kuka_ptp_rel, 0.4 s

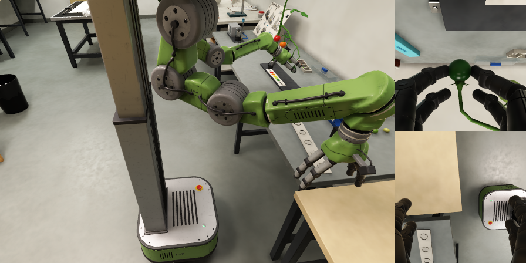R joints 33 -17 83 50 114 155 -96, 428 -418 974, 0 0 -100, -100 4 0, 126, tips 18 -74 147, 18 74 147, -18 74 147, -18 -74 147. L joints 22 -1 47 54 37 -56 -104, 708 371 932, 82 2 -58, -1 100 3, 24, tips 19 19 146, 18 -21 146, -18 -21 147, -18 26 147. Torso joints 740. Base. Camera 49 -768 1456, 7 77 -63, 99 -10 -1

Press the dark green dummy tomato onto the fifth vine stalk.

R: PTP_REL {A1 -0.56, A2 1.00, A3 -0.70, A4 -0.51, A5 -0.12, A6 -0.12, A7 0.56}
L: PTP_REL {A1 0.05, A2 1.95, A3 -3.35, A4 -1.81, A5 0.34, A6 4.29, A7 -3.25}
L: GRIP(9.3)
